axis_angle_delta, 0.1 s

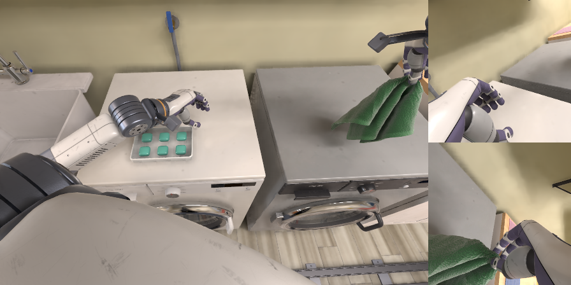R 690 -214 567, 11 -46 -88, 98 18 3, 0, tips 15 39 125, 20 57 125, 3 50 127, -12 47 122, -27 49 110. L 457 252 423, 37 -33 -87, -92 -2 -38, 40, tips 15 -19 124, 21 -75 126, 4 -75 125, -13 -75 122, -28 -77 109. Base. Camera 114 32 873, 50 26 -83, 45 -89 0

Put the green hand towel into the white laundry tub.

right position: -2.5 -0.2 4.1; rotation: -0.05 0.91 -0.42 0.4; thumb: 0.3 2.5 -1.1; index: 0.0 -1.2 -0.4; middle: 0.2 -1.0 -0.5; ring: 0.0 0.0 0.0
left position: 0.0 0.0 0.0; gripper: 4.0; thumb: 0.0 0.0 0.0; index: 0.0 -0.1 0.0; middle: 0.0 0.0 0.0; ring: 0.0 0.0 0.0; little: 0.0 0.0 0.0
